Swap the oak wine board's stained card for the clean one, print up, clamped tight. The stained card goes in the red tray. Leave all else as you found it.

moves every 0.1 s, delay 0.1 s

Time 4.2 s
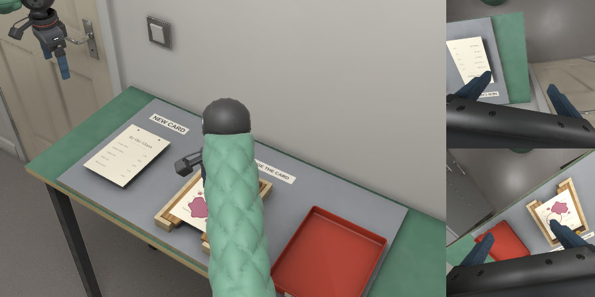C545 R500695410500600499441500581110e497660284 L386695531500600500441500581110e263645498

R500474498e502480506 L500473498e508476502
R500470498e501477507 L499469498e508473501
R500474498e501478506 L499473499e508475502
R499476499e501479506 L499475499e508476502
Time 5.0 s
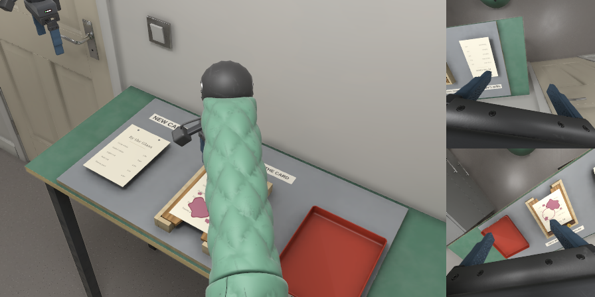C545 R500676410500600500441500581110e497642284 L386676531500600500441500581110e264627498

R499479498e502481505 L499478498e508477502
R500484498e503483505 L499483498e507479503
R500491498e503489505 L499490498e507486504
hold
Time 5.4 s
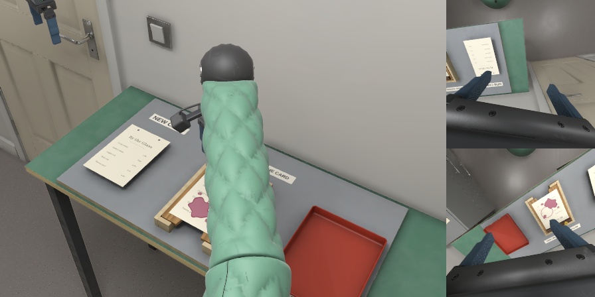C545 R500668409500600500441500581110e497634284 L386667531500600500441500581110e263619498

hold
hold
L500497498
hold
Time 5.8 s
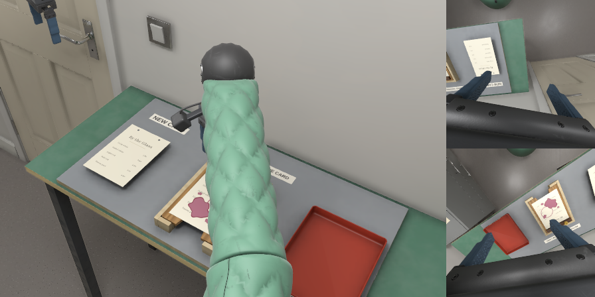C545 R500668410500600499441500581110e497633284 L386668531500600500441500581110e263618499

R499498498
R498501500502501501500
R496504503503502503500
R493508505505504506500
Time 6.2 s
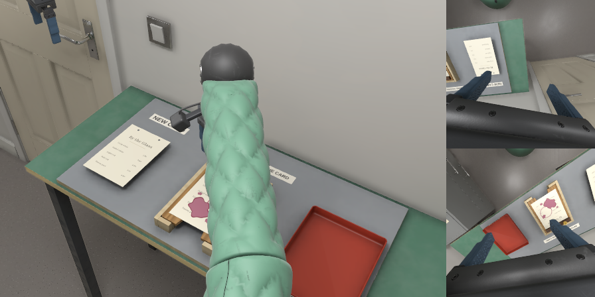C545 R500669410499600501442499581110e497633284 L386667531500600500441500581110e263618498

R491511507507506508500
R488513508508508510500
R486514510510509512500
R483515513511511515500e510523496
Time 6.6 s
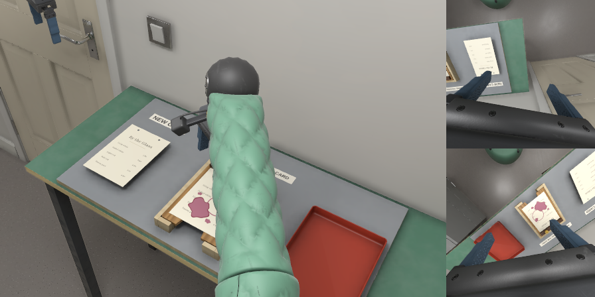C545 R496674414488599511450485585110e500638282 L386667531500600500441500581110e263618498

R481515514512513518500e510524494
R480512515512515520500
R479510515512518523500
R480507515512520526500
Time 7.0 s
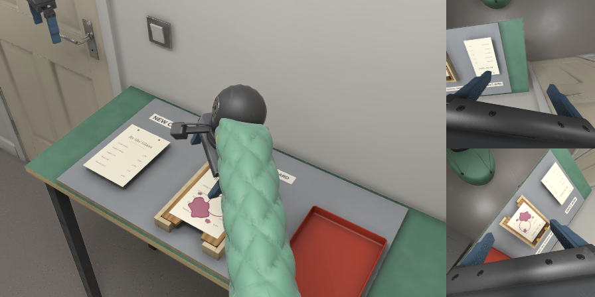C545 R488680420468590531474460588110e503646278 L386667531500600500441500581110e263617499

R482504514511521529500
R485500514510523532500
R488497513509524535500
R494493510508525536500
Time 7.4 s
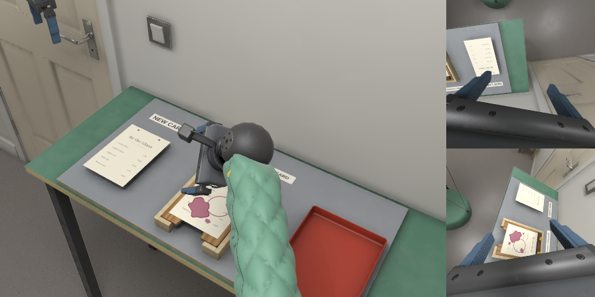C545 R481682427449566556521447582110e506659271 L386667531500600500441500581110e263618499

R500492507507526539500
R507490504505527541500e502540479
R515491502504527543500e501542479
R522493498503526543500
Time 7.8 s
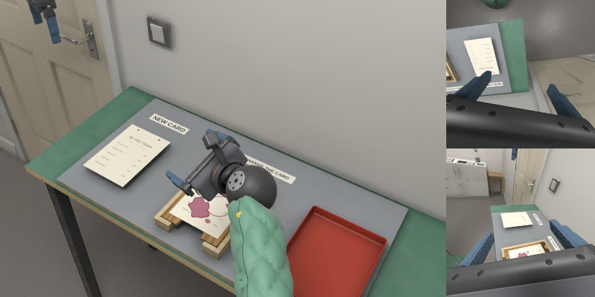C545 R482679430448531580573468560110e507673262 L386667531500600500441500581110e263618499

R529496494502525544500
R533501490502525544500
R537506487501525544500
R539511483501524543500
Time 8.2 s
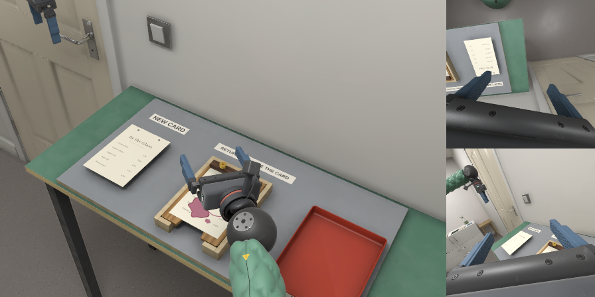C545 R495679428471502596594521528110e505686251 L386667531500600500441500581110e263618499

R540515479501523541500
R539521477501522539500
R539524474501522537500e491523481
R535527472501520534500e490519481
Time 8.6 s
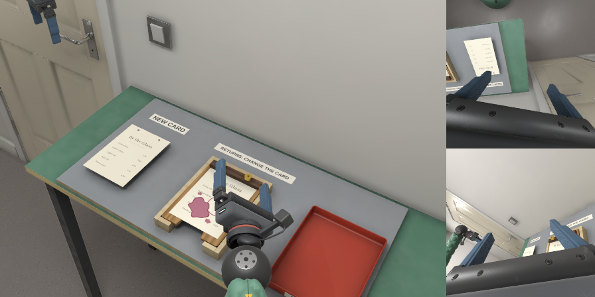C545 R511686420505494600571570501110e501696240 L386667531500600500441500581110e263618499

R531529471502520532500e490517481
R527529471502519530500
R523530471501518527500
R519528473500516523500
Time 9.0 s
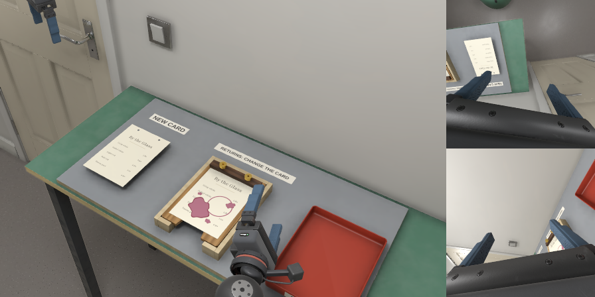C545 R522697409531499595536593490110e496702231 L386667531500600500441500581110e263617499

R516525474500514520500
R511523477501512517500
R509520479501511514500
R506515484500508510500
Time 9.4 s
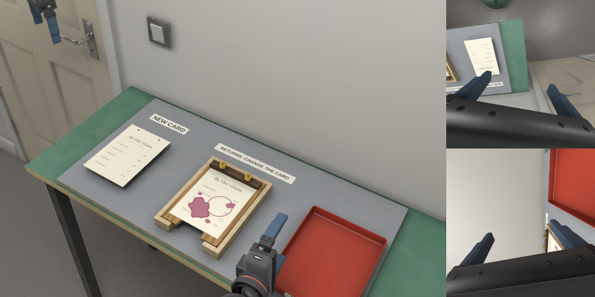C545 R530709398550511586502599487110e492704225 L386667531500600500441500581110e264617499

R504510488500506507500
R502505493500504505500
R500501497
R499499499
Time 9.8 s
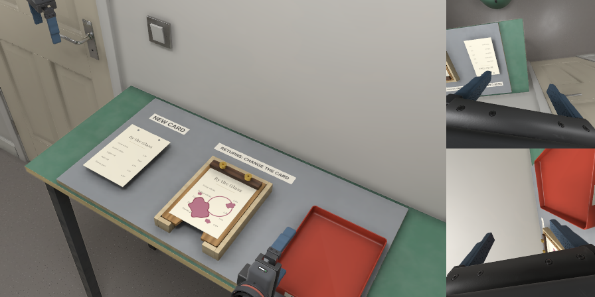C545 R532713393555516582491599487110e490705222 L386667531500600500441500581110e264617499

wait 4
R498497499
hold
hold
hold
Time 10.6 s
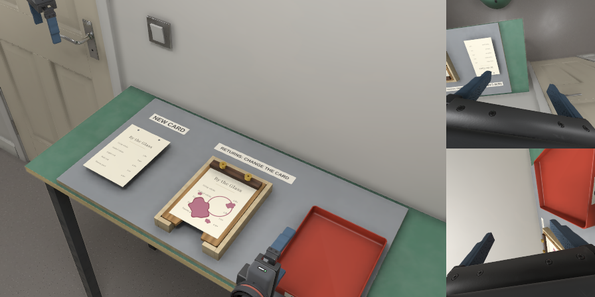C545 R531713393555516582491599487110e490705222 L387667531500600500441500581110e264617499

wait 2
L497498500
L496498500
R499498499 L494497500500499499500
L493497501
L491497501499498499500
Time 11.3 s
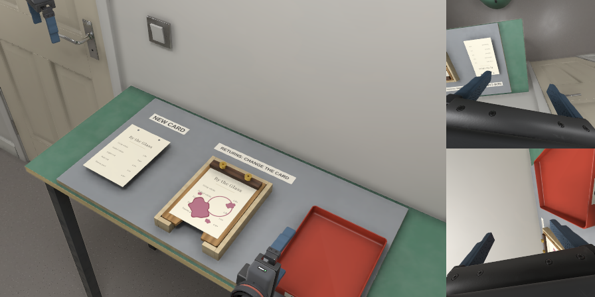C545 R531713393555516582491599487110e490705222 L385667531500600500441500581110e262618499

L490497502
L489496502499498499500e498501497
L488496502500498499500e497501496
L486496502500498499500e495502497
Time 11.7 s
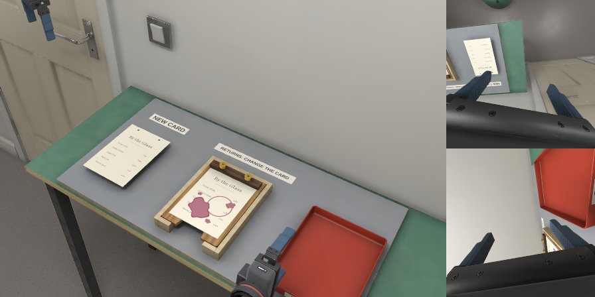C545 R531713393555516582491599487110e490705222 L382666532501600499439502579110e259619498

L485495502499498499500e493503499
L484496502499498498500e492504499
L483496503499497498500e491505499
L482497503499497498500e490505499
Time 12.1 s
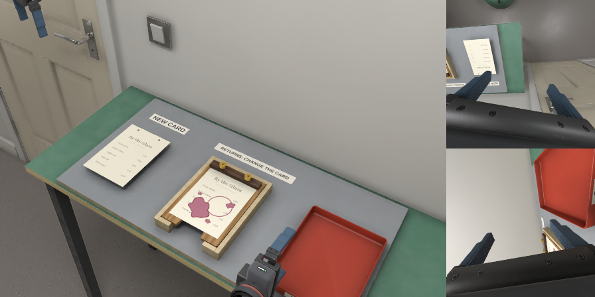C545 R531713393555516582491599487110e490705222 L377665533503600498437504577110e254622497

L482497502498497498500e490506499
L481497502498497498500e490506498
L480497502498497498500e489508498
L480497501498497498500e488509499
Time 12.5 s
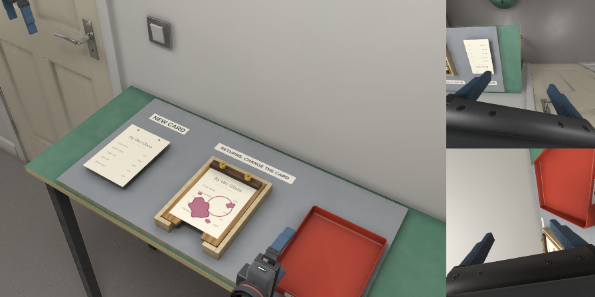C545 R531713393555516582491599487110e490705222 L369664535507600496433508574110e247625496

L480499501498497498500e488510499
L480499501498497498500e488511499
L480500500497497497500e487513499
L481500500497498497500e487513499
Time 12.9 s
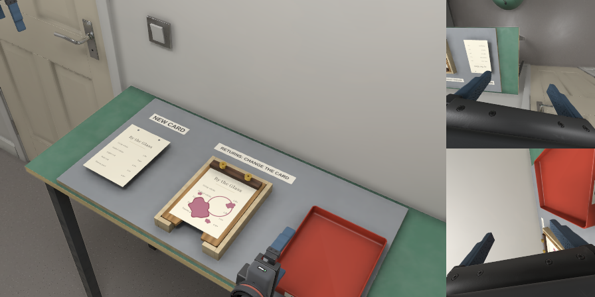C545 R531713393555516582491599487110e490705222 L361664536510599493431512571110e239631494

L481501500497498497500e488513500
L481502499497498497500e488515500
L482502498497498497500e488516500
L483503498496498497500e489517501
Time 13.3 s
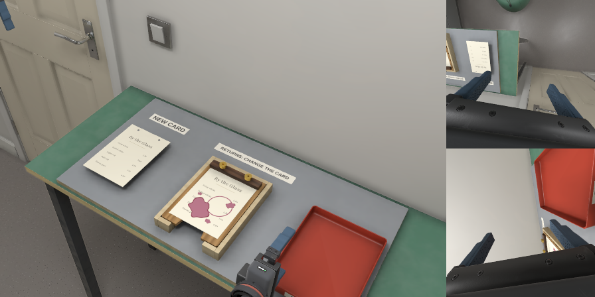C545 R531713393555516582491599487110e490705222 L354665536515598489429519568110e232638494

L484503498496498497500
L485504497496498497500
L487505496497499497500
L488506496496500497500
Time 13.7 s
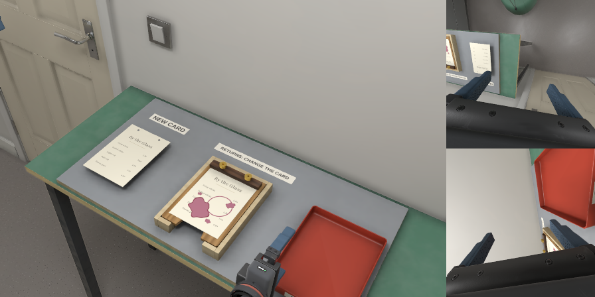C545 R531713393555516582491599487110e490705222 L348667536519597485428525565110e226647494

L490506495496500497500
L491506495496500497500e495523506
L493506494496500497500e496525507
L495506493496501497500e499526509
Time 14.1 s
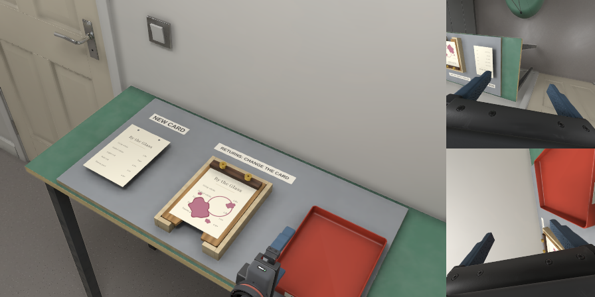C545 R531713394555516582491599487110e490705222 L344670535524595479429532563110e221657494

L496506493496501497500e500526509
L498505492496502497500e501527510
L500505492496502497500e504525511
L502505491496503497500e506528513
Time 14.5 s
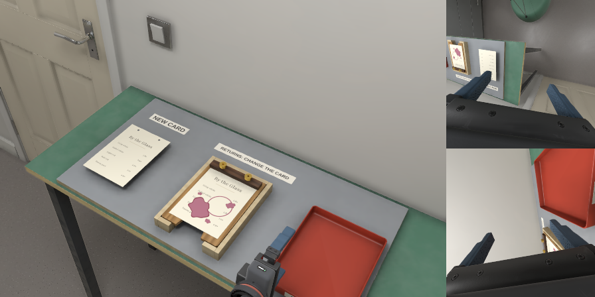C545 R531713394555516582491599487110e490705222 L342673533528592474432539562110e220667496

L503505490496503497500e508529514
L505503490497503497500e510529515
L507503489497503498500e513526516
L508502489497504498500e513527516
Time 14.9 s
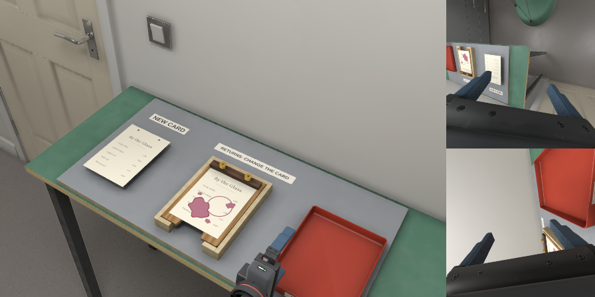C545 R531713394555516582491599487110e490705222 L343675530531589467436546562110e221676499

L509501489497505498500e514526516
L510500488498505498500e517524517
L511499487498505498500e518522517
L511498487498505498500e519520517
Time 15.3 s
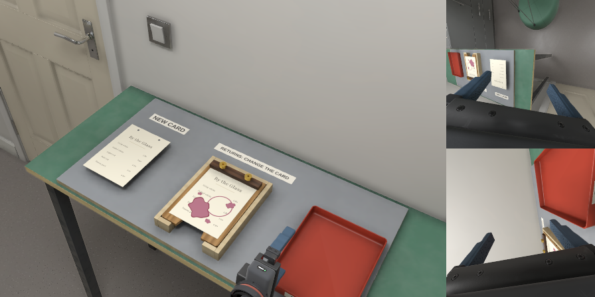C545 R531713394555516582491599487110e490705222 L347677526532587461442550564110e225684504

L512497487499505499500
L513496486499505499500
L513496486499505499500
L513495486499505499500
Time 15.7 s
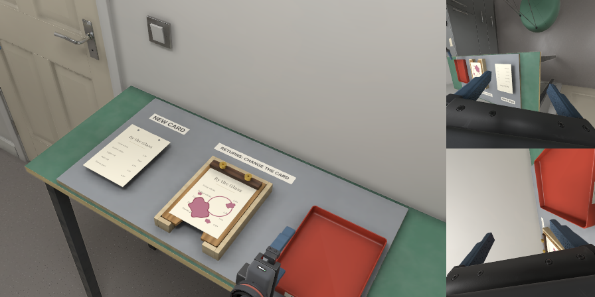C545 R531713394555516582491599487110e490705222 L352676521530585457447552567110e231690509

L513494485500505500500e525511516
Re503500503 L514493485500506500500e524507515
L514493484501506500500e524506514
Re503502503 L515493483501505500500e526504515
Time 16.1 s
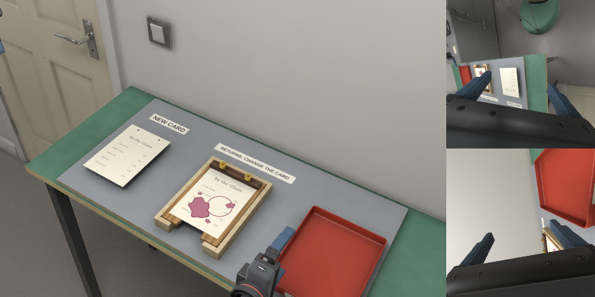C545 R531713394555516582491599487110e490705222 L358674516527585455452553570110e238693514

L517494482501505501500e528503515
L519495482502504502500e530501515
L522498480503503504500e532497515
L524502478504502505500e532497515
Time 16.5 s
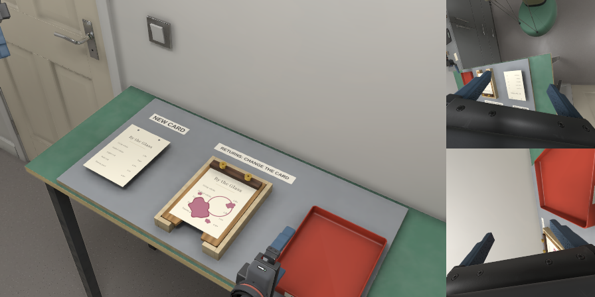C545 R531713394555516582491599487110e490705222 L363673510524586454457552574110e247694519

L527504476505502505500e537496516
L529507475506501506500e540496516
L530509474506499507500e541494515
L529510474507498506500e540493513
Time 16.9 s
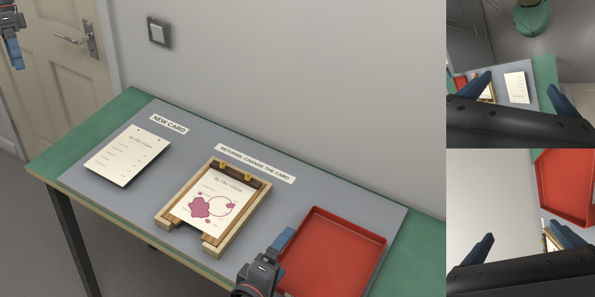C545 R531713393555516582491599487110e490705222 L374674502516590459456544578110e260692525

L527510475508498506500e538490511
L525510476508498505500e537491510
L522510477508498504500e535491508
L521510477508498504500e533489507
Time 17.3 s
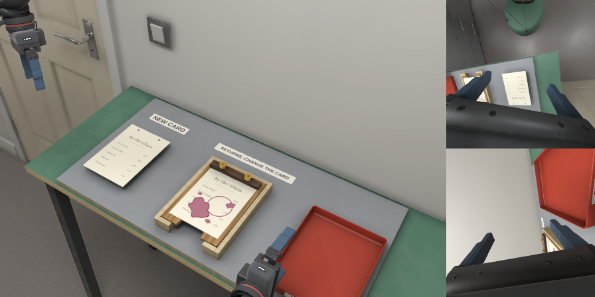C545 R531713393555516582491599487110e490705222 L387680491508595471449529581110e275688529

L519510478508498504500e532490506
L517507480507498503500e531491505
L515508481507498502500e527492504
L513507482507498502500e526491503
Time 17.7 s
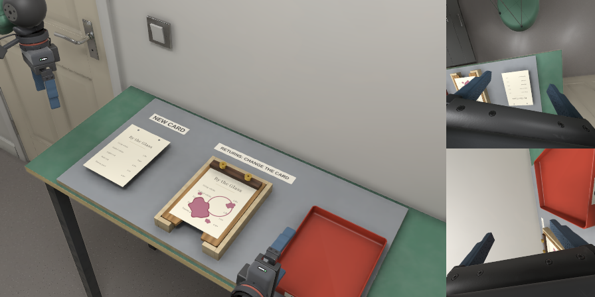C545 R531713393555516582491599487110e490705222 L395684482503598481446517582110e286683531

L511506484507498502500e524493503
L510504486506498501500e522493502
L509504487505498501500e521492501
L506505489504499501500e517495501
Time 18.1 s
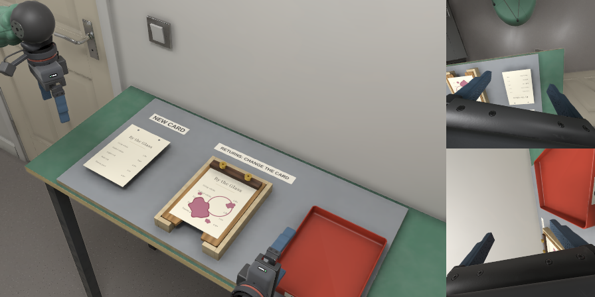C545 R531713393555516582491599487110e490705222 L401687475501600491443508582110e295679532

L505503490504499500500e517495500
L504503492504499500500e515496500
L503502493503499500500e513497500
L503502494502499500500e510497500
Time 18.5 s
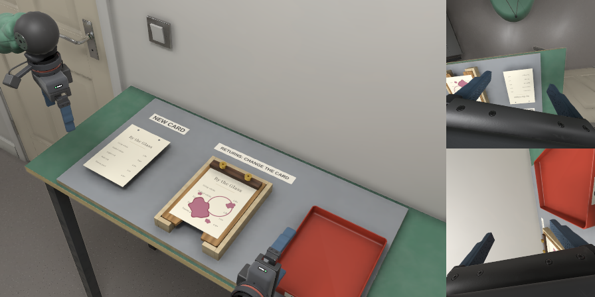C545 R531713393555516582491599487110e490705222 L404689471500600497442502581110e301677532

L502500496502499500500
L500500497
hold
hold
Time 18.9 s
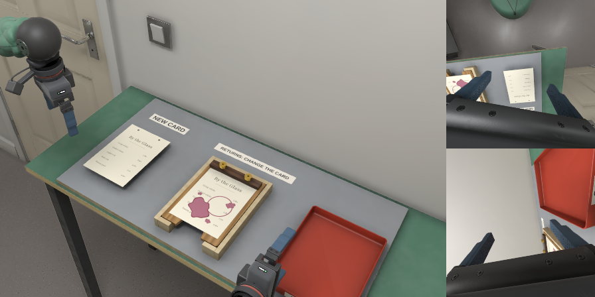C545 R531713393555516582491599487110e490705222 L405690469500600500441500581110e303675531

hold
hold
hold
L497498500
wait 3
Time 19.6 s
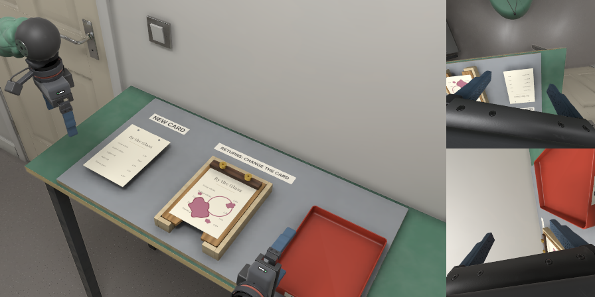C545 R531713393555516582491599487110e490705222 L405690469500600500441500581110e303675531

L502500500500504500460
L509502500500511500460e509496500
L523508500500525500460e520494500
L536513500500538499460e534501500
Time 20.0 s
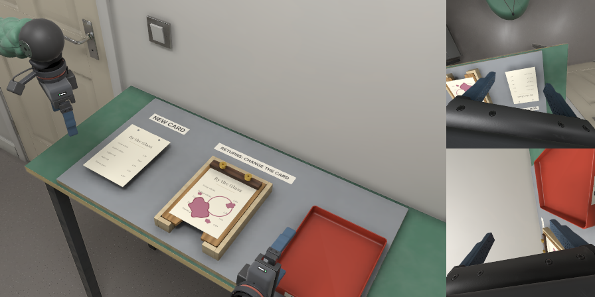C545 R531713393555516582491599487110e490705222 L406690469500600500446500584095e304674531

L546518501500548499460e547511500
L551521501500554500500e552518500
L553521501500556500500e553517498
L552521500500556499500e551518496
